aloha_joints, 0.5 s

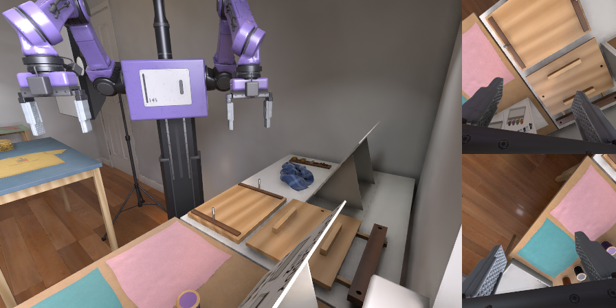R joints 146 1 10 82 14 -76 32, 572 -189 1142, 0 0 -100, 0 100 0, 94. L joints 153 4 0 97 14 -65 18, 524 267 1116, 0 0 -100, 0 100 0, 94. Torso joints 831. Base. Camera 1138 133 1239, -94 12 -32, 14 99 -3
[2.672, 0.068, -0.004, 1.700, 0.239, -1.140, 0.316, 1.00, 2.543, 0.016, 0.178, 1.425, 0.249, -1.333, 0.567, 1.00, 0.831, 0.000, 0.000, 0.000]

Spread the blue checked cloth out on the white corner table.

[2.651, 0.072, -0.005, 1.677, 0.241, -1.148, 0.315, 1.00, 2.519, 0.010, 0.179, 1.395, 0.254, -1.347, 0.572, 1.00, 0.831, 0.012, 0.000, 0.055]
